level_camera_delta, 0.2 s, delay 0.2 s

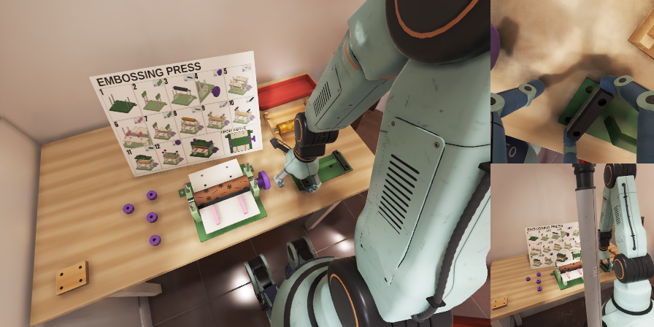R 154 626 307, 3 100 2, 93 -3 37, 79, tips 0 -46 146, 44 20 147, -44 21 147. Base. Head -22 60. Camera 642, 0 87 50, 100 0 0

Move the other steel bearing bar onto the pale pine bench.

R498501499500500500511t500493500i502506500m498505500 B500500500 E500499
